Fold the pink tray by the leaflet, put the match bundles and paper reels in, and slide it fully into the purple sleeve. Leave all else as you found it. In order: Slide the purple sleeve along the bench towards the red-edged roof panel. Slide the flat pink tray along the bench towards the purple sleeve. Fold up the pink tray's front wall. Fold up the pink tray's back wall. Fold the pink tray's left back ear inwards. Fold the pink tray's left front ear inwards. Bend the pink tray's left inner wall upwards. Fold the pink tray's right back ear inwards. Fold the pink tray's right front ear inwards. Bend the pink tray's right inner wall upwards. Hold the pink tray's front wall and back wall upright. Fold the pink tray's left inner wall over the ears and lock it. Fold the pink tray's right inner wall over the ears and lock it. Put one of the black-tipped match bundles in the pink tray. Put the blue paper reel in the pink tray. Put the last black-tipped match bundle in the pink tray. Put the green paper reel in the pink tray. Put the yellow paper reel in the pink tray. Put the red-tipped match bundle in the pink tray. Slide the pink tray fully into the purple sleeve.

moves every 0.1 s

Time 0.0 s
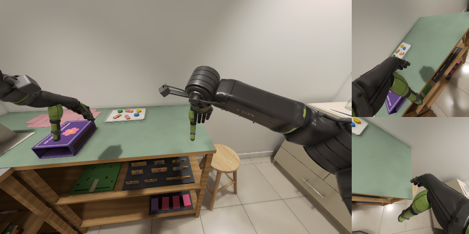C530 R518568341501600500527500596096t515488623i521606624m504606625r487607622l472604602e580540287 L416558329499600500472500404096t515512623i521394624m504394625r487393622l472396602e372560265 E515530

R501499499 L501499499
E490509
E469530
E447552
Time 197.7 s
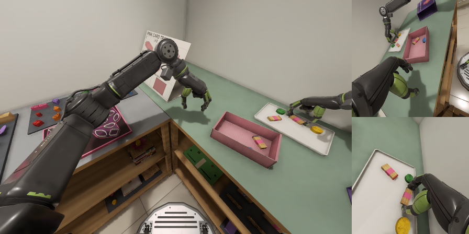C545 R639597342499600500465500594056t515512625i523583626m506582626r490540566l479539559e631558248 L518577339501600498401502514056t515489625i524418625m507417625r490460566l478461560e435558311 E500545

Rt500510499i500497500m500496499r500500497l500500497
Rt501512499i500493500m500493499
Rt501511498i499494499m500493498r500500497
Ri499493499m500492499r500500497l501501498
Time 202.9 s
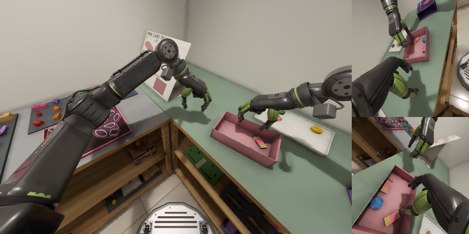C545 R572581322499600500425499566057t515511625i523584626m507583626r490541566l479539560e631556248 L519577340501600498401502514056t515489625i524418625m507417625r490460566l478461560e435558311 E500545

R545501527500504499500t500499500i500500499m500499500
R544501527500505500500t500505500i500498500m500498500l500500499
R544501527500505500500t500499500i500499500l501500500
R545501527501504499500t500500499i500498501l501500500
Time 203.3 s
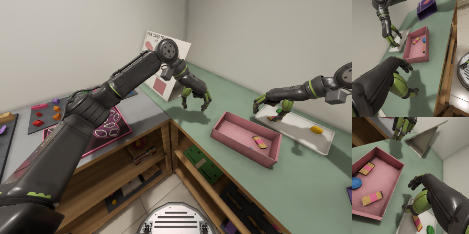C545 R592582334499600500430500571054t515513625i524582625m507581626r490541566l479539559e631557250 L518577340501600498401502514056t515489625i524418625m507417625r490460566l478461560e435558311 E500545

R545501527501504499500t500500499i500499500e497501513
R545500527500505499500t500501500i500498500
R545500527500505499500i500499500m500499500
R545500527500505499500i500499500
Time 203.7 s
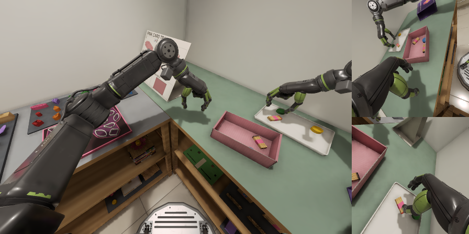C545 R612583346499600500435500576052t515513624i524581626m507581626r490541566l479539559e628558258 L518577339501600498401502514056t515489625i524418625m507417625r490460566l478461560e435558311 E500545

R544500527501505499500t500501500
R540500525501504499500t500505500i500497500m500497500r500500499l500500499
R533501520500503499500t500501500i500499500m500499500r500500501l499500500
R518500511
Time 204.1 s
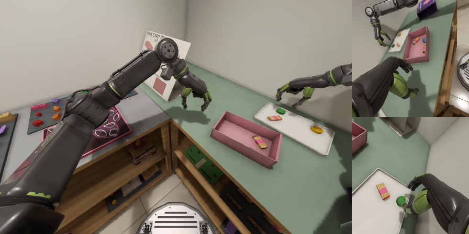C545 R627583355499600500438500579048t515516624i524579626m507579626r490541565l479539559e622557271 L518577339501600498401502514056t515489625i524418625m507417625r490460566l478461560e435558311 E500545

Rr500500501l500500501
R500498499
hold
R499501499
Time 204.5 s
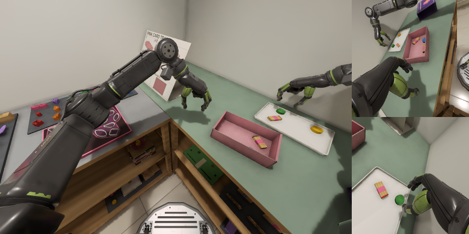C545 R629584356500600500439500579050t515515624i524579626m507579626r490541566l479539560e622556272 L518577339501600498401502514056t515489625i524418625m507417625r490460566l478461560e435558311 E500545

R500513500
R501526500
R501528499
R500522499
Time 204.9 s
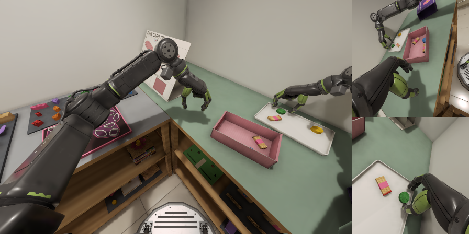C545 R630594357500600500439500579050t515515624i524579626m507579626r490541566l479539560e622560271 L518577339501600498401502514056t515489625i524418625m507417625r490460566l478461560e435558311 E500545

R500511499
R499502499
hold
Rt500506500i500494500m500494500
Rt500512500i500488500m500488500
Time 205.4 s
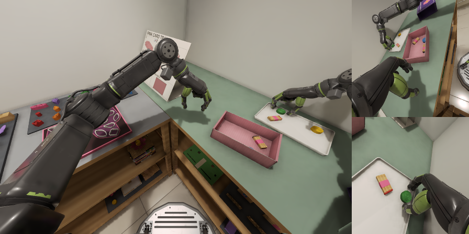C545 R630596357500600500439500579048t515515624i524578626m507578626r490541566l479539560e622562270 L518577339501600498401502514056t515489625i524418625m507417625r490460566l478461560e435558311 E500545

Rt500502500i500497500m500497500
Rt500506499i500498499m500497499r500500499l500500499
Rt501510498i500495499m500495498r500500497l500500497
Rt501513498i499493499m499493498l501500497
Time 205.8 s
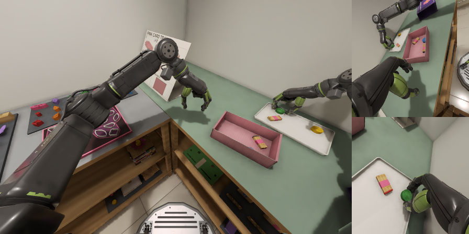C545 R630596357500600500439500579031t515524624i524572625m507570625r490541565l479539559e622562270 L518577339501600498401502514056t515489625i524418625m507417625r490460566l478461560e435558311 E500545

Rr500500497
R499499499t501509498i499493498m500497499r500500497l501501497
Ri499492498
Rt501509498m500497500r500500497
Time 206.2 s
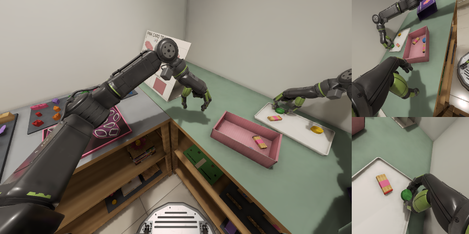C545 R630596357500600500439500579028t515526624i524571625m506567624r491540562l479540555e622562270 L518577339501600498401502514056t515489625i524418625m507417625r490460566l478461560e435558311 E500545

Rr499500497l500500498
hold
Rr500501497l500500498
R498496498
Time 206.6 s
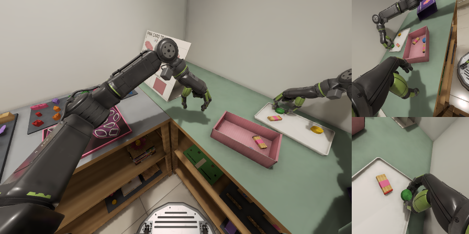C545 R630596357500600500439500579028t515526624i524571625m506566625r490540559l479540553e622562270 L518577339501600498401502514056t515489625i524418625m507417625r490460566l478461560e435558311 E500545

R495484496500501500500e503492495
R490470492500502500500r499501499l500501499
R479462484501504500500
R470464476501505500500
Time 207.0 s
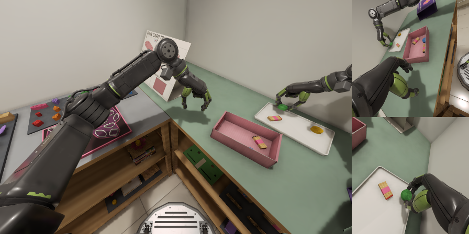C545 R625586353500600500441500581028t515526624i524571625m506566625r490542557l479541551e625558265 L518577339501600498401502514056t515489625i524418625m507417625r490460566l478461560e435558311 E500545

R463477470500506500500r500501499l500501499
R458490467500506500500
R455497465500505501500
R454498465500505501500
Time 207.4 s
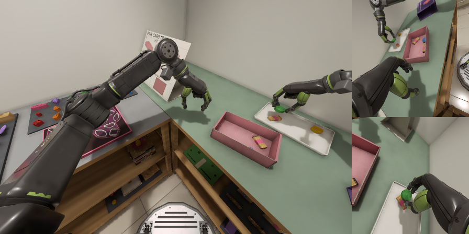C545 R608580340501600501449500586028t515526624i524571625m506566625r490543556l478542551e631556249 L518577339501600498401502514056t515489625i524418625m507417625r490460566l478461560e435558311 E500545

R455499465499505501500
R455499465499505501500
R455499465500505501500
R456499465500505501500
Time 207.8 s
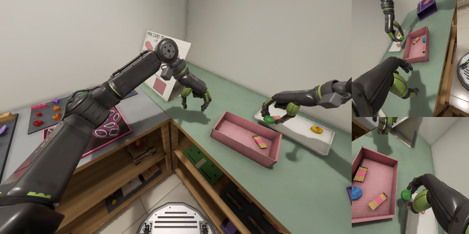C545 R591580326500600500455500589028t515526624i524571625m506566625r490543556l478542551e633553238 L518577340501600498401502514056t515489625i524418625m507417625r490460566l478461560e435558311 E500545

R457502466500505500500
R460508469500505500500
R473523479499504501500
R487535490
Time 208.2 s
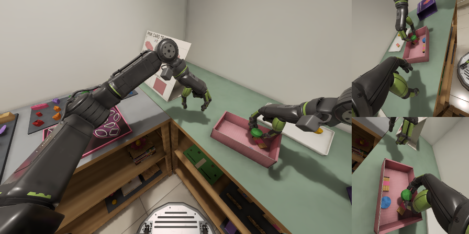C545 R574583313501600501462499592028t515526624i524571625m506566625r490543556l478542551e633551234 L518577340501600498401502514056t515489625i524418625m507417625r490460566l478461560e436558311 E500545

R496534497
R499524499500499500500
R499512499
hold
